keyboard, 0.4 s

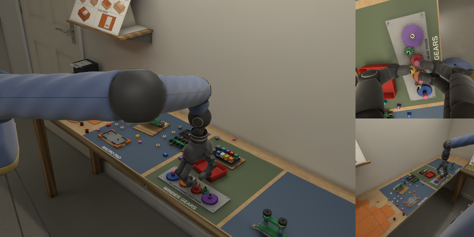R 78 850 1066, 0 100 0, -87 0 -50, 17, tips 0 -21 158, 15 19 160, -15 19 160. Base. Camera 1699, 1 49 87, 100 -1 0

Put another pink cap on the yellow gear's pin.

> d47 r24 w74 i2 e16 l2
